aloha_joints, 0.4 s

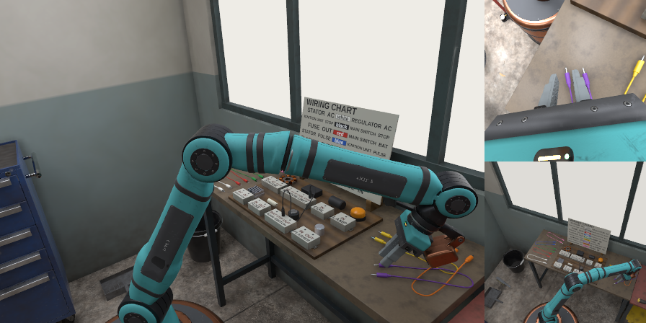R joints 78 24 82 2 107 4, 221 -689 64, -8 54 -84, 99 15 0, 26. Base. Camera -547 -692 658, 83 40 -39, 40 -91 -10
[1.354, 0.425, 1.424, 0.039, 1.867, 0.070, 0.23, 0.000, 0.000, 0.000]

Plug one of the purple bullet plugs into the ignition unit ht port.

[1.355, 0.436, 1.460, 0.038, 1.820, 0.067, 0.23, 0.000, 0.000, 0.000]
